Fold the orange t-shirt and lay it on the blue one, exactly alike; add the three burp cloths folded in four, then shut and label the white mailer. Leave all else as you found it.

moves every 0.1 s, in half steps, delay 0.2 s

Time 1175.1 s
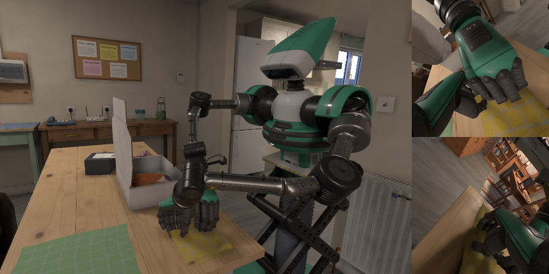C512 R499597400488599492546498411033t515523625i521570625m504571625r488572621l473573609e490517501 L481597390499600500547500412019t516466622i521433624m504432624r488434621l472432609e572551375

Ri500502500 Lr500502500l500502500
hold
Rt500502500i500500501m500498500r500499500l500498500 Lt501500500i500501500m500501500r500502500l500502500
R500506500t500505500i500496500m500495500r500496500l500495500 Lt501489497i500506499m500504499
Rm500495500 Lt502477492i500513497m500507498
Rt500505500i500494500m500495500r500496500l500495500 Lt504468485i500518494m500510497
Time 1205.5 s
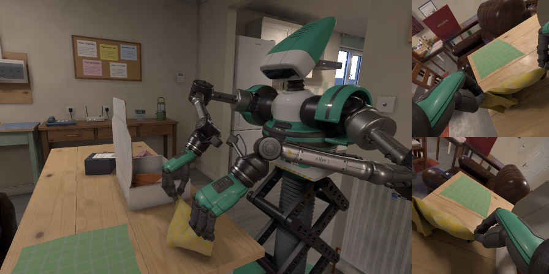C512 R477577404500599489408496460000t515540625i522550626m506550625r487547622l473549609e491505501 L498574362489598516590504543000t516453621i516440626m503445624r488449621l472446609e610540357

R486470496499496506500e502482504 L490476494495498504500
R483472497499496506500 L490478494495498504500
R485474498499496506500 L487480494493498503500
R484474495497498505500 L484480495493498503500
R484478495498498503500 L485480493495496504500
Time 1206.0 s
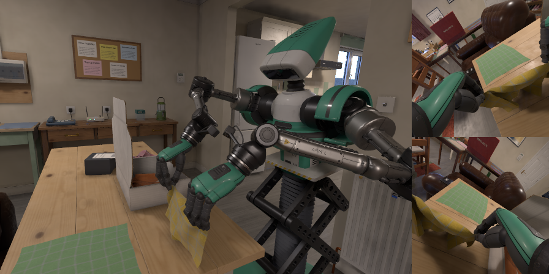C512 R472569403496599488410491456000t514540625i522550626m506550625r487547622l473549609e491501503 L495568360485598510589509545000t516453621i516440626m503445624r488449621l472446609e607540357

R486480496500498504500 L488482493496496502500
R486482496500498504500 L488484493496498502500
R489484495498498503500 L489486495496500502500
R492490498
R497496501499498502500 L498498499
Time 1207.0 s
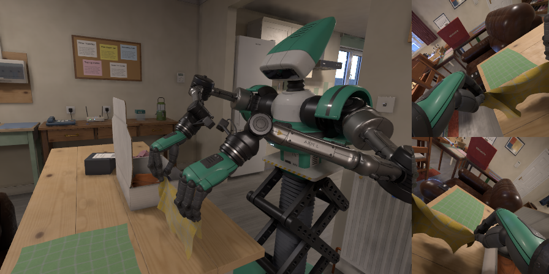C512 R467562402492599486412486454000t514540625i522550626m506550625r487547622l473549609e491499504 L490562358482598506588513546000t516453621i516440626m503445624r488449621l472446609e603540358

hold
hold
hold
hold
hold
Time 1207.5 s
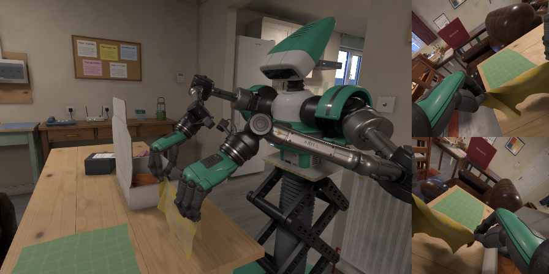C512 R467562402492599485412486454000t514540625i522550626m506550625r487547622l473549609e491499504 L490562358482598506588513546000t516453621i516440626m503445624r488449621l472446609e603540358

hold
R509494505501500498500 L509496505
R517488510 L519490511499500497500
R522484513502500497500e503480507 L525488513
R524484515e502482508 L525488513502500497500
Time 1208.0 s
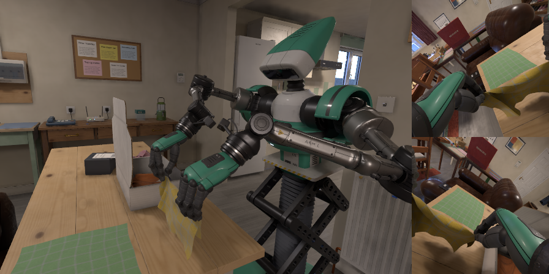C512 R469562402493599486412487454000t514540625i522550626m506550625r487547622l473549609e491499505 L491562359482598506588513546000t516453621i516440626m503445624r488449621l472446609e603539357

R526486516502500497500 L527492514
R526488516503500495500 L527492514502498497500
R527488517 L528494515500500496500
R529490518502500497500 L530494516500500496500
R531494519503500495500 L534496518503500495500
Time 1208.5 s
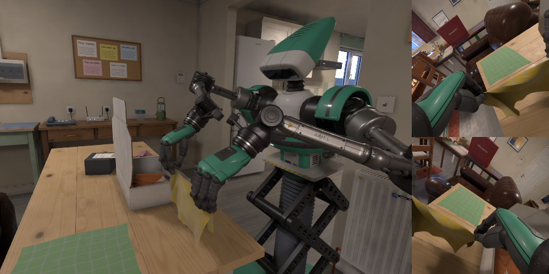C512 R475558406496599488412490454000t514540625i522550626m506550625r487547622l473549609e492495508 L498559363485599506588510547000t516453621i516440626m503445624r488449621l472446609e608537356

R535498519503500495500 L535498519503500495500
R538500523503500495500e503486511 L537502520503500495500
R541502525503500495500 L540504522503500495500
R543504526503500495500 L542508523503500495500e538478499
R541504525503500495500 L542512523501500494500
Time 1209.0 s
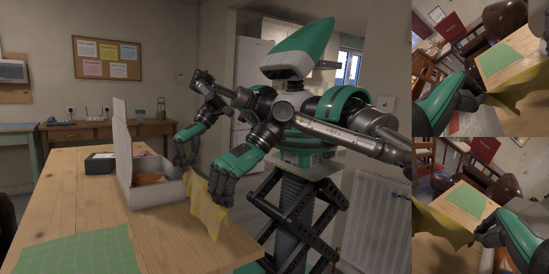C512 R485557412500599490412495454000t514541625i522550626m506550625r487547622l473549609e492493511 L508559368489599508588506547000t516453621i516440626m503445624r488449621l472446609e615535356

R536508522503500495500 L537514520503500495500
R527514517503500495500 L530520516503500495500
R517524510503500495500 L520530510503500495500
R507536504504500493500 L511538505504500493500
R498542499504498493500i496478489 L503542499504500493500
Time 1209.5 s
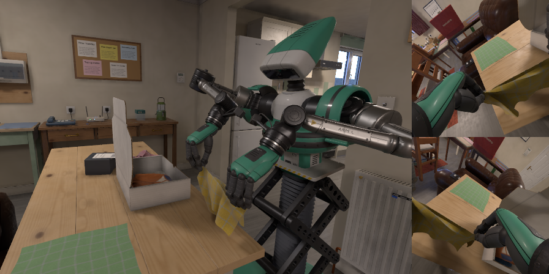C512 R495560417504600492411500454000t514541625i522550626m506550625r487547622l473549609e492492513 L518564373494599510588501547000t516453621i516440626m503445624r488449621l472446609e624530356

R491544495503496495500 L495540497501500494500
R481540489503494495500 L488536493501500494500
R472536485503494495500e497518489 L482530491503500495500
R468534483503494495500 L479528488503500495500
R469532481503494495500 L479528488503500495500
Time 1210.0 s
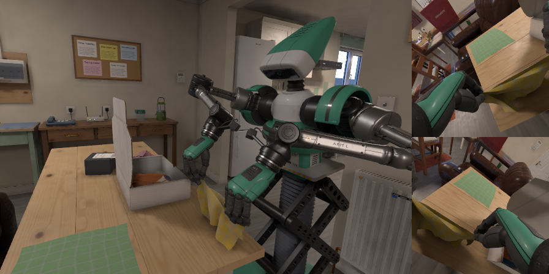C512 R493571416510599496413507451000t514541625i522550626m506550625r487547622l473549609e490498511 L517574373500599513588494547000t516452621i516440626m503445624r488449621l472446609e623533356

R470532484502494497500 L480526490502500497500
R470528484501496498500 L478524489500500496500
R472528485502496497500 L479522488500500496500
R472528485502496497500 L479522488502500497500
R473526483500496496500 L480522490502500497500l500501500
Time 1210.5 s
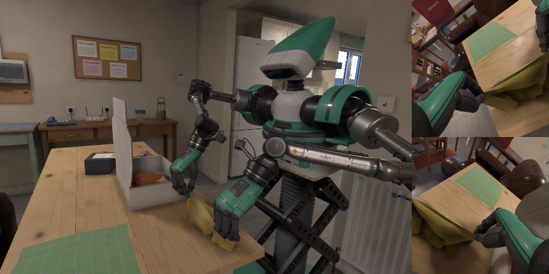C512 R484580411514599499416512447000t514541625i522550626m506550625r487547622l473549609e490504507 L512582370505599516588489547000t516452621i516440626m503445624r488449621l472446609e616539357

R473524483501496498500e503516483 L480520490
R472522485501496498500e504514481 L479518488501500498500
R476522485501496498500 L479518488502500497500
R476520485501498498500 L481516489
R478518487501498498500 L482516491
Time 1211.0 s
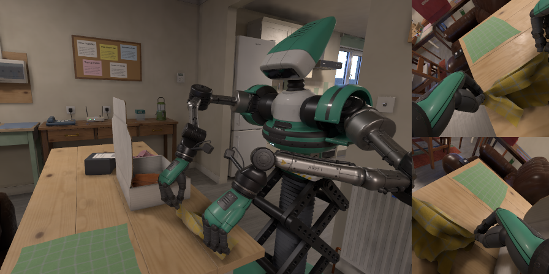C512 R477587407518598502419516444000t514541625i522551626m506550625r487547622l473549609e490509503 L506587366508598518587485546000t516452621i516440626m503445624r488449621l472447609e609543358

R477516488501498498500 L482514491501500498500
R478516489501498498500 L483512490
R481514489 L485508491
R484514492 L486506492
R490508497 L491504495
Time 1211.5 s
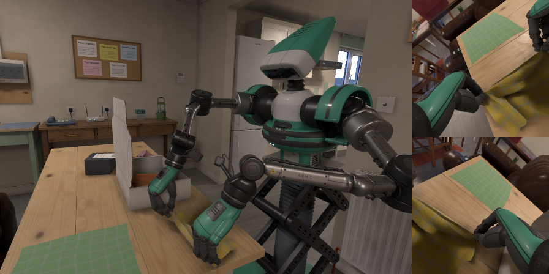C512 R471592404519598504420518443000t514541625i522551626m506550625r487547622l473549609e491515498 L501592364510598519587483546000t516452621i516440626m503445624r488449621l472447609e603545360

hold
R500498500 L500498500
hold
hold
hold
Rt505534482i497481491m499492495r500502500l499502500
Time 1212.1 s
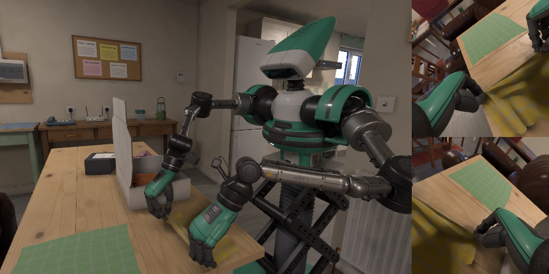C512 R469594403519598504420518443000t514541625i522551626m506550625r487547622l473549609e492517497 L499592363509598519587483546000t516452621i516440626m503445624r488449621l472447609e602546360

R498498499t503515493i498499499m499503499r499510501l499506501
R497498498t501491499i499512500m498512500r500515500l498517501
R497498498t501482500i500518499m499517500r500517500l500519500
R497496498t501478501i500518499m499516500
R497494498t500486501i500512500r500509500
R497494498t500496500i500504500m500504501r500506500l501505500
R497492498i500499500l500503500
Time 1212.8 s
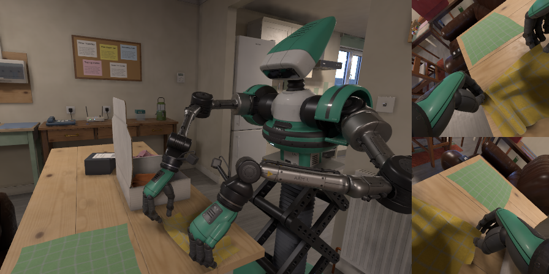C512 R468593402519598504420518443024t515528624i521567625m504566625r487565622l472568610e492517496 L499592363509598519587483546000t516452621i516440626m503445624r488449621l472447609e602546360

R497490501
R501486503499500502500
R507484504496504507500
R513482506494510513500e497470510
R517482506492512516500
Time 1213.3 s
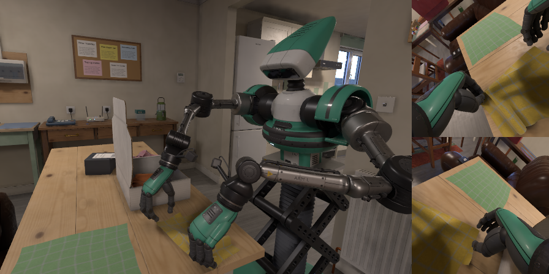C512 R467591402519598503420517443032t515523624i521570625m504570626r487571622l472572609e492516496 L499592363509598519587483546000t516452621i516440626m503445624r488449621l472447609e602546360

R517482506492512516500
R515482507493512515500
R515484507493510515500
R510490503497506510500
hold
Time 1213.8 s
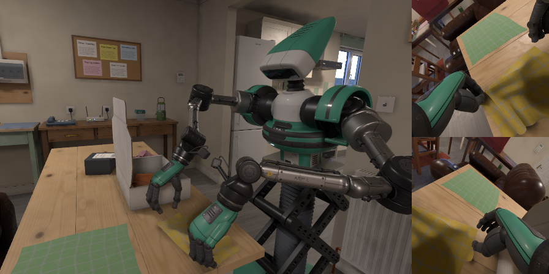C512 R471586403505600496413502451032t515523624i521570625m504570626r487571622l472572609e491509499 L499592363509598519587483546000t516452621i516440626m503445624r488449621l472447609e602546360

hold
hold
R499510495502498501500
R499522490503494499500
R499532490503492499500
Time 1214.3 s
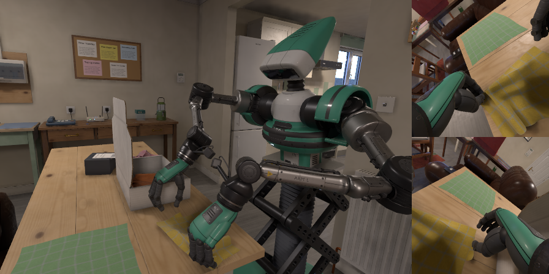C512 R472585403501600494412498453032t515523624i521570625m504570626r487571622l472572609e491508499 L499592363509598519587483546000t516452621i516440626m503445624r488449621l472447609e602546360

R500536493502494501500
R500534496
R501528498502498501500e499530497
R500516500
hold
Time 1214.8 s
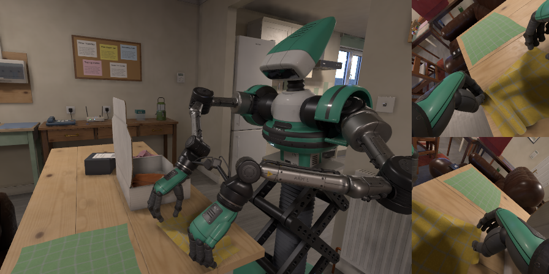C512 R472594401501600496414499449032t515523624i521570625m504570626r487571622l472572609e492513496 L499592363509598519587483546000t516452621i516440626m503445624r488449621l472447609e602546360

hold
hold
hold
R500502500
R500504500
R502506501
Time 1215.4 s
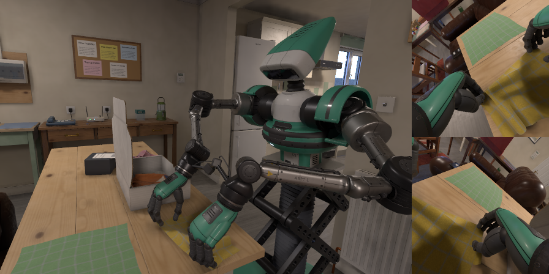C512 R471596401500600497414499449032t515523624i521570625m504570626r487571622l472572609e492516496 L499592363509598519587483546000t516452621i516440626m503445624r488449621l472447609e602546360

R500504500
R500504500
R500504500
R500504500
R502506501
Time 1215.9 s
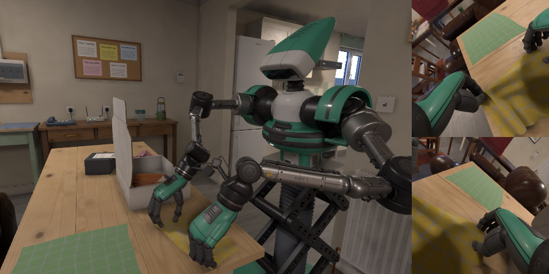C512 R471597401500600497414499449032t515523624i521570625m504570626r487571622l472572609e492517496 L499592363509598519587483546000t516452621i516440626m503445624r488449621l472447609e602546360

hold
hold
R500506500
L500500500
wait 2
Rt500505500i500495500m500495500r500494500l500495500
hold
Ri500495500m500495500r500494500l500495500
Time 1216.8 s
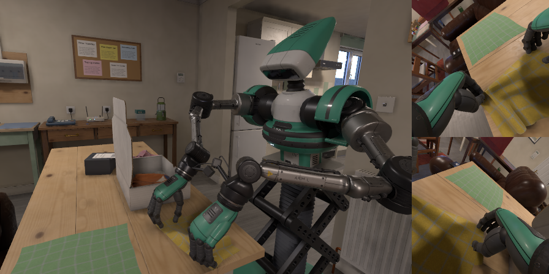C512 R471597401500600497414498449032t515523624i521570625m504570625r487571622l472572609e492517496 L499592363509598519587483546000t516452621i516440626m503445624r488449621l472447609e602546360

Rt500505500i500495500m500495500r500494500l500494500
Ri500495500m500495500r500494500l500494500
Rt501504500i500495500m500495500r500494500l500494500
Rt501505500i500494500m500495500r500494500l500494500
R500504500t501505500i500495500m500495500r500494500l500494500
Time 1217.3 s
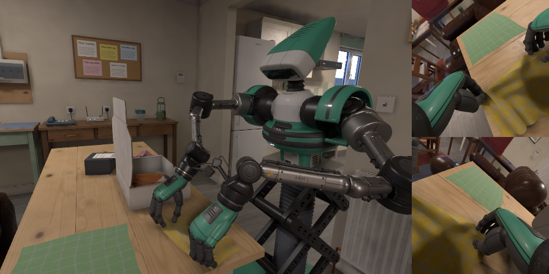C512 R472597401500600497414499449020t514528624i521562626m504563625r487562622l472564609e492517496 L499592363509598519587483546000t516452621i516440626m503445624r488449621l472447609e602546360

Rt500506500i500494500m500495500r500494499l500494500
R500506500t500506500i500494500m500495500r500494499l500494500
Rt500507500i500494500m500494500r500494500l500494500
Rt500508500i500493499m500494500r500495500l500494500
R499506502t500509499i500493498m500494500r500496500
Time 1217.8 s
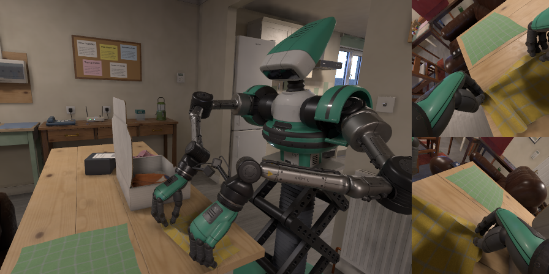C512 R472597401500600497414499449009t515532625i521555626m504556626r487553621l472555610e492517495 L499592363509598519587483546000t516452621i516440626m503445624r488449621l472447609e602546360

R499506502t500504498m500494499
Rt501513496i499494497m500497498
Rt503527490i498487495m500495497
Rt505539482i497481491m501492495
Rt506541479i497478489m501491495
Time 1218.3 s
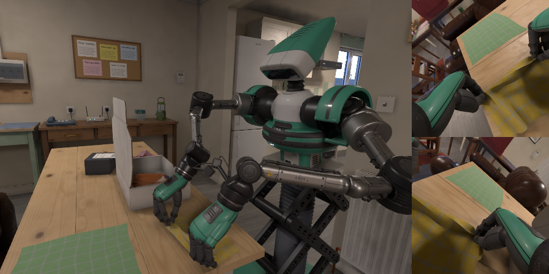C512 R472597401500600497414499449000t514535625i521549625m504549625r487547622l472549610e492517496 L499592363509598519587483546000t516452621i516440626m503445624r488449621l472447609e602546360

Rt506539479
Rm501490494
Ri496477488
hold
R500506500
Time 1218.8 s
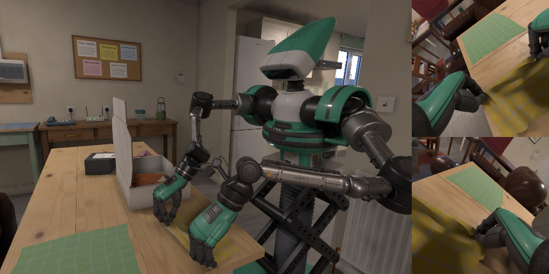C512 R472597401500600497414499449000t514541624i522550626m505550625r487547622l472549610e492517496 L499592363509598519587483546000t516452621i516440626m503445624r488449621l472447609e602546360

hold
Rm497489494
hold
hold
hold
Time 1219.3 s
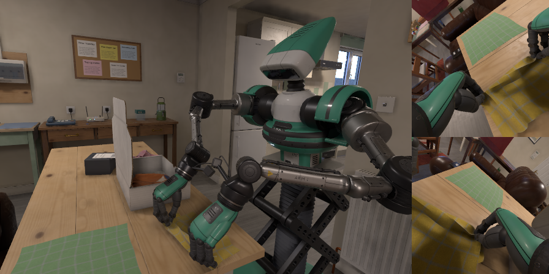C512 R472597401500600497414498449000t515541624i522550626m507550625r487547622l472549610e492517495 L499592363509598519587483546000t516452621i516440626m503445624r488449621l472447609e602546360

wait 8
R500496504500502500500 L498496499499500502500
R500488504498502499500 L498490499
R498480503498502499500 L498486499498500503500
R498474503498502499500 L497482501497500505500
R498470503 L497480501497500505500
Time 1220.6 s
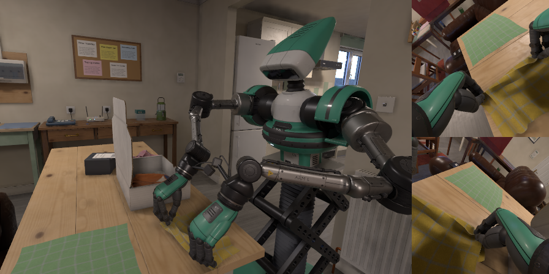C512 R472597401500600496414498449000t514542624i522550626m505550625r487547622l472549610e492517496 L499592363508598518587484546000t516452621i516440626m503445624r488449621l472447609e602546360

R499470502498502499500 L497478498497500505500
R498468503 L497478498497500505500e505488496
R495466504497502501500 L495476497496500507500
R496464502496502502500 L493470496495500509500
R498466503496504502500e500478504 L491468495495500509500
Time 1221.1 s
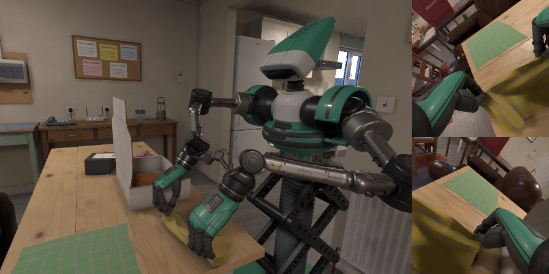C512 R471588402501600495413498451000t514542624i522550626m505550625r487547622l472549610e491513499 L498586362504599515588490546000t516452621i516440626m503445624r488449621l472447609e603544359

R495464504498504503500 L490466497495500509500
R493466503498502503500 L489466495495500509500
R493464503496502502500 L490468494497500510500
R495464504496502502500 L490468494497500510500
R496464502497500505500 L491466495496500507500
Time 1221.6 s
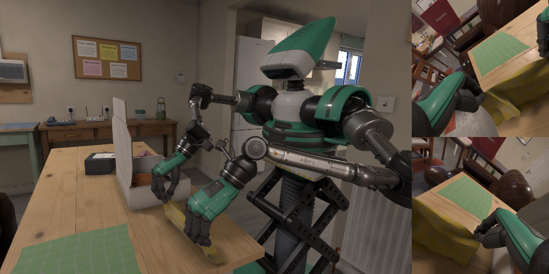C512 R470579403498600492412494453000t514542624i522550626m505550625r487547622l472549610e491508501 L495578361496599511588499547000t516453621i516440626m503445624r488449621l472447609e603542358

R495466501497500505500 L491468495496500507500
R493470503 L491470495496500507500
R493470503498500503500 L493472496496500507500
R496472502496500502500e501482505 L493474496496500507500
R496474502496500502500 L494474494497498505500
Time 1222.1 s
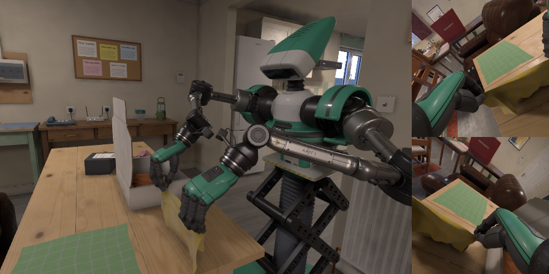C512 R468570403495599489412490454000t514542624i522550626m505550625r487547622l472549610e490504504 L493570360489599508588507546000t516453621i516440626m503445624r488449621l472447609e603541358

R496476502498500503500 L494476494497498505500
R495480501 L496480495497500505500
R497488501499500502500 L498490496
R499496502
L501500498
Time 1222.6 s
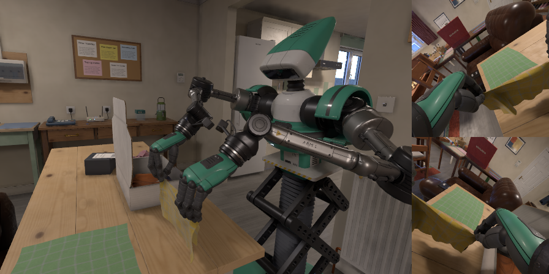C512 R467563403492599486412487454000t514542624i522550626m505550625r487547622l472549610e491501506 L490563359483598505588513547000t516453621i516440626m503445624r488449621l472447609e602540358

hold
hold
hold
hold
hold
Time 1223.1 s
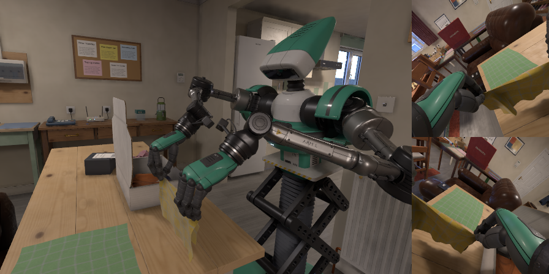C512 R467562403492599486412486454000t514542624i522550626m505550625r487547622l472549610e491501506 L490562359482598504588514546000t516453621i516440626m503445624r488449621l472447609e602540358

hold
hold
hold
hold
hold
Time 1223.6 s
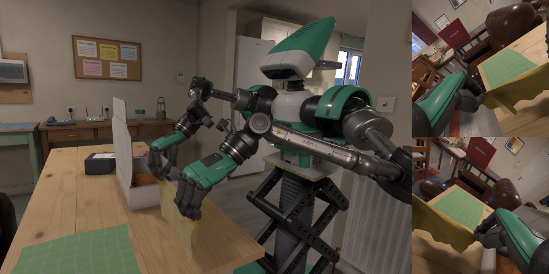C512 R467562403492599486412486454000t514542624i522550626m505550625r487547622l472549610e491501506 L490562359482598504588514546000t516453621i516440626m503445624r488449621l472447609e602540358

hold
hold
hold
hold
hold
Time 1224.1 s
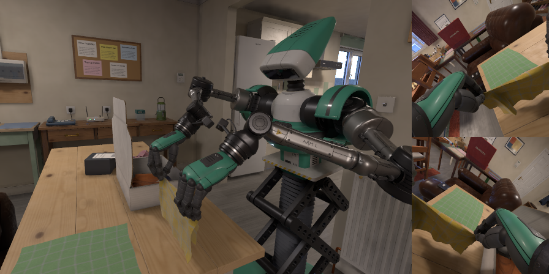C512 R467562403492599486412486454000t514542624i522550626m505550625r487547622l472549610e491501506 L490562359482598504588514546000t516453621i516440626m503445624r488449621l472447609e602540358

hold
R506498513501500498500 L508498510504500500500
R513494524502500497500 L515496521511500502500
R519492530502500497500 L523494528516502505500
R522492532503500495500 L525494532519502504500
